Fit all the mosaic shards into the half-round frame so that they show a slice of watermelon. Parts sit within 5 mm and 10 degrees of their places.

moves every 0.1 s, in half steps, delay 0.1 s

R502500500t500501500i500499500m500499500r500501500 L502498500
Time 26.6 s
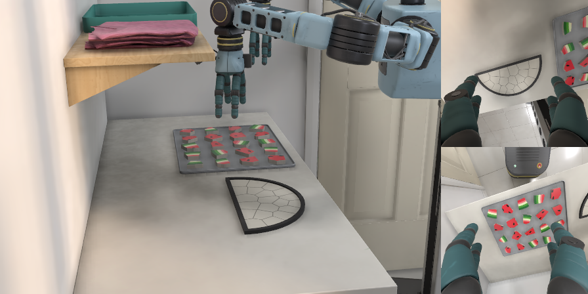C519 R530583708500600500483500402111t519434631i519566631m481566631r481434631e587533760 L505592596500600500517500598112t519566631i519434631m481434631r481566631e567548551

R510500497500492500500t500512500i500488500m500488500r500512500 L511502491
R521498488500480500500 L527510477
R543498477500460500500t500511500i500489500m500489500r500511500 L552520452
R563498463500440500500t500510499i500490499m500490499r500510499 L575530426
R578498454500426500500t500511500i500490500m500490500r500510500 L593538408
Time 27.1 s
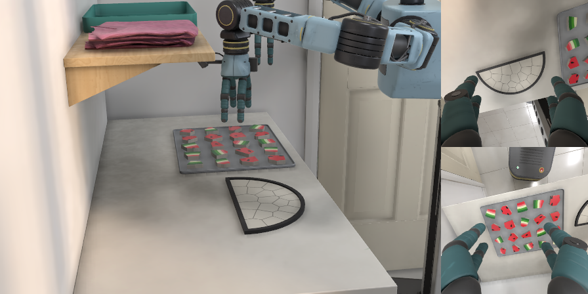C519 R535584705500600500502500400088t519448631i519552632m481552632r481448632e588533761 L512595589500600500517500598112t519566631i519434631m481434631r481566631e574551545

R584498451500420500500t500511500i500489500m500489500r500511500 L602542399
R578498455500424500500t500512500i500489500m500489500r500511500 L604544397
R567500461500434498500t500505500i500490500m500490500r500510500 L604544397
R552500470498448498500t500505500i500496500m500496500r500504500 L604544397
R536500480498464498500i500496500m500496500r500504500 L604544397e635550483
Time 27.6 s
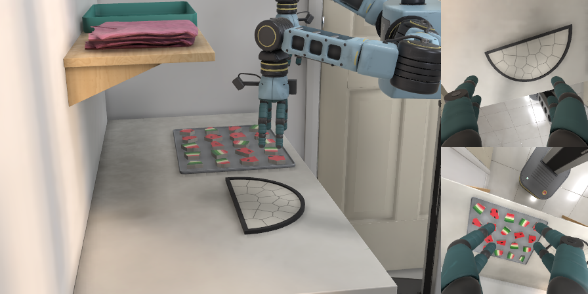C519 R549583696499600501548501412061t519462631i519539631m481539631r481461631e588533762 L530603570499600500517500598112t519566631i519434631m481434631r481566631e595559534

R523500489498478500500t500508499i500490499m500490499r500510499 L595540406
R512500497500490500500t500501500i500499500m500499500r500501500 L584534419
Rt500507499i500488498m500488498r500512498 L563526439
R502500502t500497500i500503500m500503500r500497500 L545518459
L527510475
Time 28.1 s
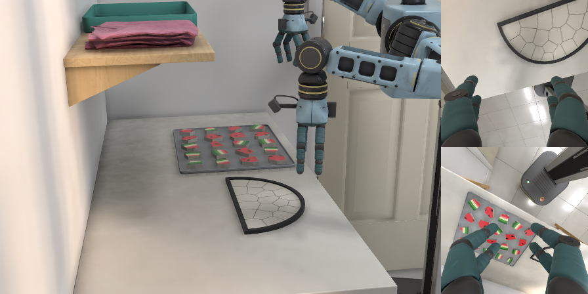C519 R553583694500600500559500419047t519468631i519531631m481531631r481469631e588533762 L548611552500600501517499598112t519566631i519434631m481434631r481566631e620567533

hold
Ri500503500m500503500r500497500
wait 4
R504498502 L504498502
L504496502
hold
hold
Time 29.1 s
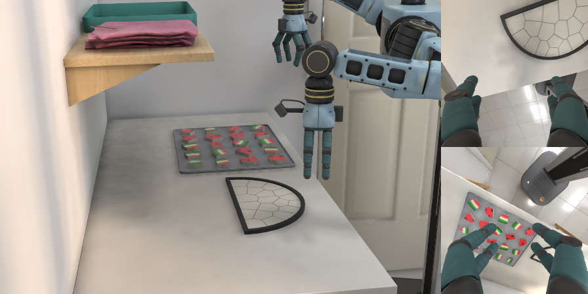C519 R553583694500600500559500419056t519464631i519536631m481536631r481464631e588533762 L550612550500600500517500598112t519566631i519434631m481434631r481566631e624568533

hold
B501501501
B504508508
B509520519
B516533531
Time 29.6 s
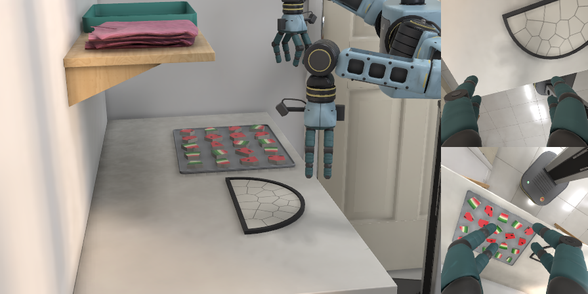C519 R551583692500600500560500420056t519464631i519536631m481536631r481464631e587533760 L551611547500600500516500599112t519566631i519434631m481434631r481566631e624568532

B521543541
B524551549
B524555552
B524554551
B522549547
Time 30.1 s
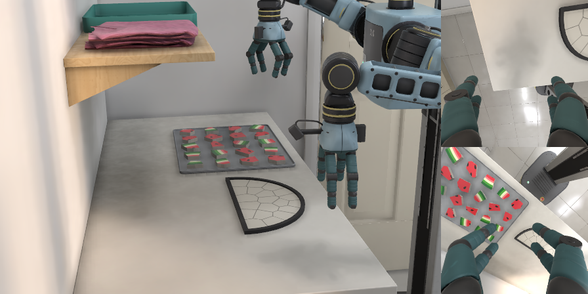C519 R530584652500600500572500431056t519464631i519536631m481536631r481464631e557533729 L554612509500600500499500600112t519566631i519434631m481434631r481566631e629568510

B519542541
B515531530
B509518518
hold
hold
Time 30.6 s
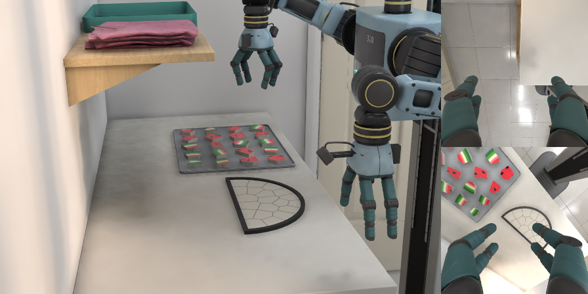C519 R522583623500600500580500440056t519464631i519536631m481536631r481464631e536534700 L562612484500600501488500599112t519566631i519434631m481434631r481566631e638568491

hold
hold
hold
hold
hold
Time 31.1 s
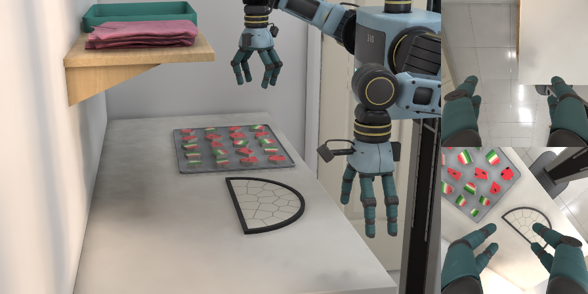C519 R522583624500600500580500440056t519464631i519536631m481536631r481464631e536533699 L562612485500600500488500599112t519566631i519434631m481434631r481566631e637568491

hold
hold
hold
hold
E495499
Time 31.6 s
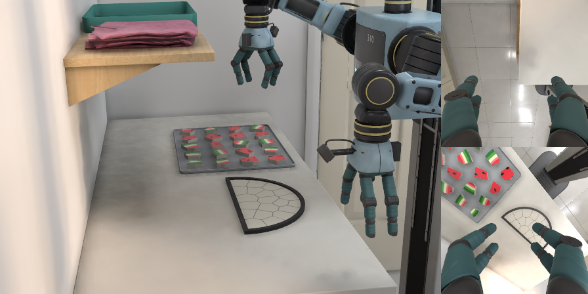C519 R522583624500600500580500440056t519464631i519536631m481536631r481464631e536533699 L562612485500600500488500599112t519566631i519434631m481434631r481566631e637568491

E473497
E441494
E410491
E393488
E396488
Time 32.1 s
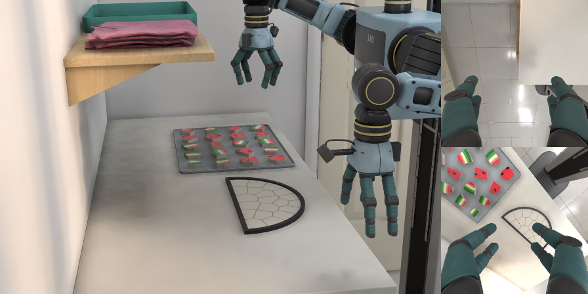C519 R522583624500600500580500440056t519464631i519536631m481536631r481464631e536533699 L562612485500600500488500599112t519566631i519434631m481434631r481566631e637568491

E418491
hold
hold
hold
hold
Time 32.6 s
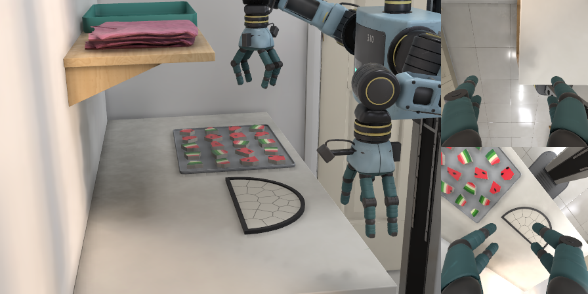C519 R522583624500600500580500440056t519464631i519536631m481536631r481464631e536533699 L562612485500600500488500599112t519566631i519434631m481434631r481566631e637568491

hold
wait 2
R506512521502506500500t500502500i500497500m500497500r500503500
R510528543504512497500t500509499i500487498m500487498r500513498
R517554576507522493500t500505500i500493500m500493500r500507500
R524572601510528490500t500500501i500501500m500501500r500499500
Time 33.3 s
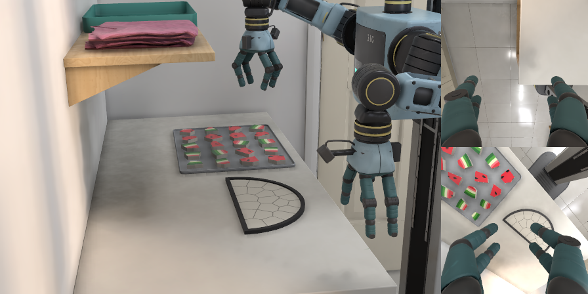C519 R523586628500600501577500437045t519469630i519530630m481530630r481470630e537534701 L562612485500600500488500599112t519566631i519434631m481434631r481566631e637568491

R527584617512534488500i500505501m500505501r500495501
R528588623512536488500t500497500
R528590625512536488500
R529592627512536488500
R529592627511536486500
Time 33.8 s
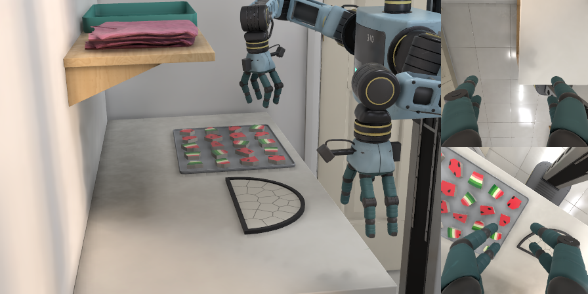C519 R528604652510599507560500420050t519466631i519533631m481533631r481467631e546545719 L562612485500600500488500599112t519566631i519434631m481434631r481566631e637568491

R529592627509536486500
R529592627509536484500
R529592627509536484500
R529592627507536484500
R528588625507536484500
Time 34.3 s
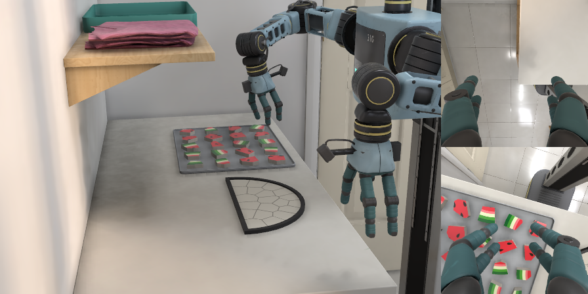C519 R534625681525597508534499406050t519466631i519533631m481533631r481467631e569559734 L562612485500600500488500599112t519566631i519434631m481434631r481566631e637568491

R525574609506530487500
R519556590506524489500
R514540562505516493500
R510532541504512497500
R506524521
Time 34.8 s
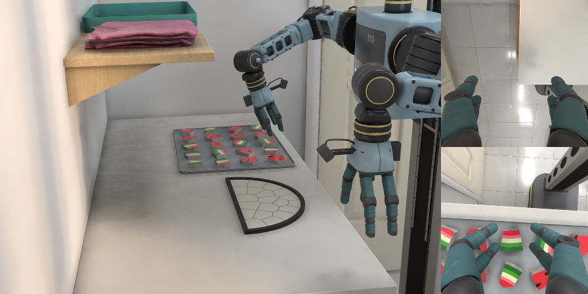C519 R538637698533594505518499402050t519466631i519533631m481533631r481467631e579562737 L562612486500600500488500599112t519566631i519434631m481434631r481566631e637568491

R502520510
hold
R500506500
hold
hold
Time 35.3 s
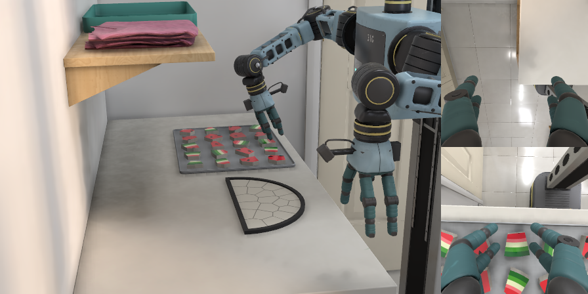C519 R538640699533594505516500401050t519466631i519533631m481533631r481467631e579563737 L562612485500600500488500599112t519566631i519434631m481434631r481566631e637568491

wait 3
R502500500
hold
hold
R501502496500500498500
R501506494
R499514494
R499520496
